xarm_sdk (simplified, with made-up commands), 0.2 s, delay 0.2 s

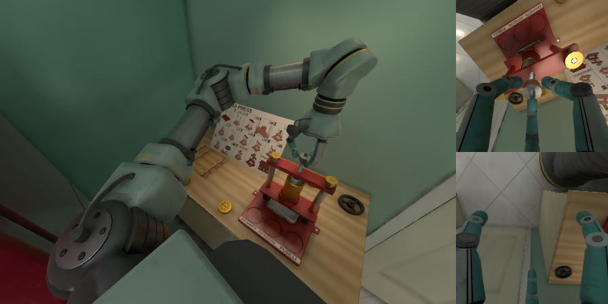R 399 -289 190, 0 0 -100, 37 93 0, 142, tips 0 -82 147, 71 41 147, -71 41 147. L 487 125 296, 0 0 -100, -14 99 0, 36, tips 0 26 146, 22 -13 147, -23 -13 147. Base. Head 44 39. Camera 88 58 594, 56 53 -64, 69 -72 0
right.set_servo_cartesian([399.3, -289.0, 190.4, -179.9, -0.2, 158.2])
right.set_gripper_position(850)
right.move_thumb(0.0, -81.8, 146.7)
right.move_index(70.7, 40.8, 146.7)
right.move_middle(-70.7, 40.8, 146.7)
left.set_servo_cartesian([487.5, 125.2, 295.5, 179.8, 0.1, -172.2])
left.set_gripper_position(213)
left.move_thumb(0.0, 25.9, 146.4)
left.move_index(21.8, -12.6, 146.6)
left.move_middle(-22.8, -12.9, 146.8)
base.move(0.0, 0.0, 0.0)
head.move(43.6, 39.4)

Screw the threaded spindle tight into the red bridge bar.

right.set_servo_cartesian([399.2, -289.0, 190.4, -179.9, -0.2, 158.2])
left.set_servo_cartesian([487.3, 124.9, 295.4, 180.2, 0.4, -174.4])
left.set_gripper_position(157)
left.move_thumb(0.0, 20.9, 146.4)
left.move_index(17.8, -10.6, 146.5)
left.move_middle(-17.8, -9.9, 146.8)
